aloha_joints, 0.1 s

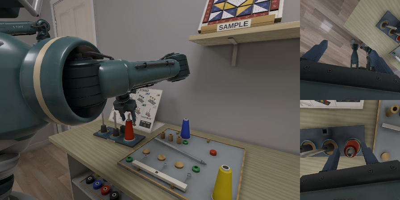R joints 98 40 -110 110 -112 71 85, 496 -163 941, 37 -5 -93, -16 -99 -1, 55. L joints 136 41 -119 72 -59 104 -154, 494 308 1231, 0 0 -100, 0 -100 0, 110. Torso joints 412. Base. Camera -224 -430 1217, 96 20 -22, 20 -98 -1
[2.375, 0.716, -2.076, 1.260, -1.038, 1.813, -2.685, 1.00, 1.707, 0.703, -1.913, 1.928, -1.958, 1.235, 1.485, 0.50, 0.412, 0.000, 0.000, 0.000]

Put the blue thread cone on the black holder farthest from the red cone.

[2.376, 0.714, -2.076, 1.257, -1.037, 1.816, -2.685, 1.00, 1.790, 0.761, -1.880, 1.937, -1.860, 1.277, 1.395, 0.50, 0.411, 0.000, 0.000, 0.000]
